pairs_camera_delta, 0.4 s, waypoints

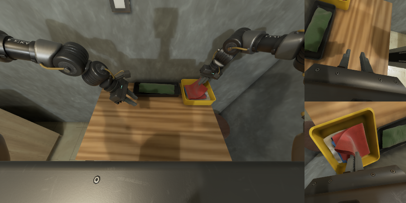R 321 -120 684, -23 54 81, -97 -21 -13, 3. L -90 -4 526, 58 48 66, -2 82 -57, 30. Base. Head 0 55. Camera 603, 0 -57 -82

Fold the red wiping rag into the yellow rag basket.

R: position x=+1 y=+4 z=+0 rotation rx=+0.0 ry=-1.6 rz=+1.1 grip=-3 | L: position x=+0 y=+0 z=+0 rotation rx=-0.6 ry=-0.5 rz=+0.4 | base forward=+0 left=+0 turn_left=+0.0 | head pan=+0.7 tilt=-0.2
